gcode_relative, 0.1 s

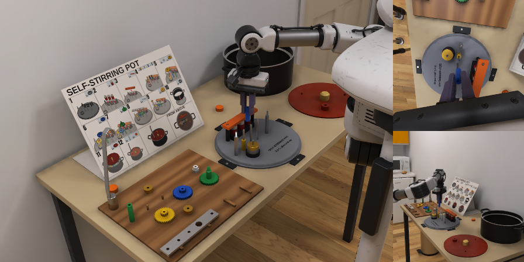R 639 10 150, 0 0 -100, 89 46 0, 12. Base. Camera -193 831 835, 67 -50 -54, -63 -78 -6

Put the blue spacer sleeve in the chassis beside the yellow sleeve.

G91 G1 X-0.3 Y-4.0 Z-4.8 A0.0 B0.0 C0.0 S6.8
